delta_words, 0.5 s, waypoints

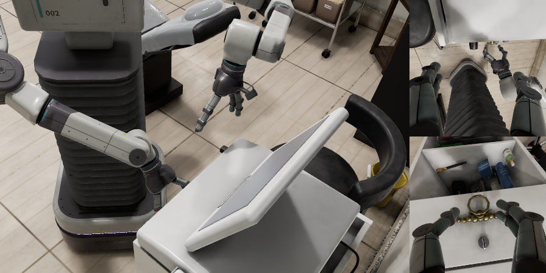R -3 1034 680, 54 76 -35, 62 -9 78, 66, tips 0 -42 146, 12 41 147, -12 41 147. L 89 762 790, -14 98 -14, -68 -20 -70, 126, tips 0 75 145, 12 -74 147, -12 -74 147. Camera 1724, 5 73 68, 100 -7 0

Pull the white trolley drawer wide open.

R right 17 down 24 near 11 tipaway 0 open 1t500499500i500500500m500500500 L right 0
